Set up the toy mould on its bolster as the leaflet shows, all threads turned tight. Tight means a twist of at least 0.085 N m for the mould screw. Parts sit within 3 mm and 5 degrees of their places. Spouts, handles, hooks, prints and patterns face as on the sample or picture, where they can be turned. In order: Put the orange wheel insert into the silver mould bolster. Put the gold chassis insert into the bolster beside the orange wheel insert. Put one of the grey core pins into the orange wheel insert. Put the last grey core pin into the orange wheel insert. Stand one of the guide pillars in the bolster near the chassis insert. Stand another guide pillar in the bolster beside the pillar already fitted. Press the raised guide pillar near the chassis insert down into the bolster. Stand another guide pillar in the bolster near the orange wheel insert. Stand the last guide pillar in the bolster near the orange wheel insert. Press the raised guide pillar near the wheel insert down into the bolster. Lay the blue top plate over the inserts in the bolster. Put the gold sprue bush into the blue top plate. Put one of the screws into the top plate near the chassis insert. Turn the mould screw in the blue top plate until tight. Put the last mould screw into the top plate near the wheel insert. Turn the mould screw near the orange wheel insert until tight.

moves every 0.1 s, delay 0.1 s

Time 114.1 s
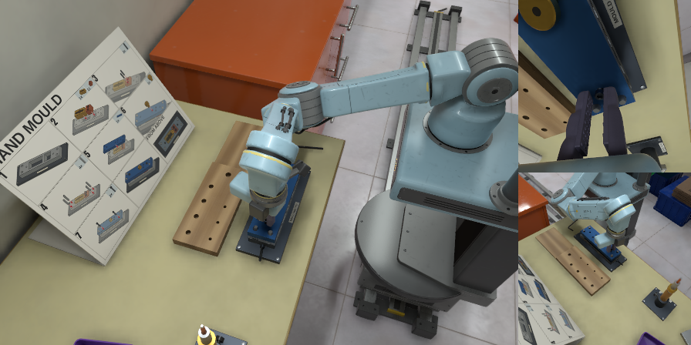C551 R502681363500600500592500460013e523667433

R501500503500451500500
R500500503500451500500
R500500503500451500500
R499500503500451500500
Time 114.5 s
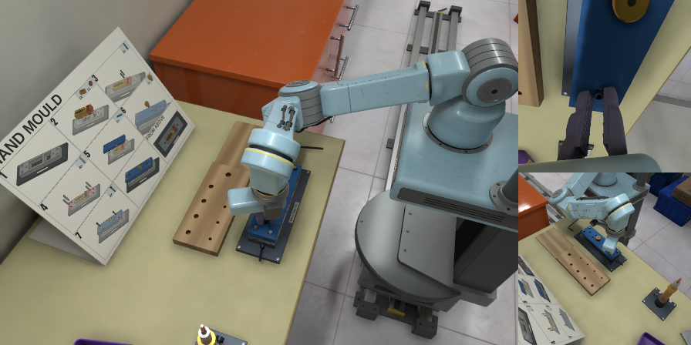C551 R502681364501600500595499532013e523666434

R499500502499453500500
R499500501499469500500
R500500500500488500500
hold
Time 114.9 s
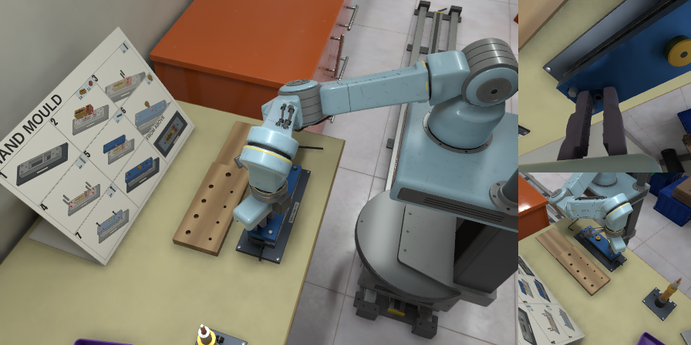C551 R502681365501600500564500577013e523667435

hold
R499500499500500500487
R499500498500504500500e499496500
R500500497500522500500e498490504
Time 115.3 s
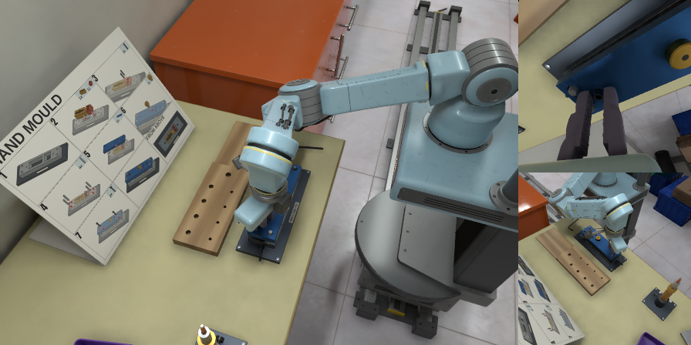C551 R502681365501600500564499577010e523666434

R501500498500540500500
R500500498500550500500
R500500498500553500500e497481506
R500500498501553500500
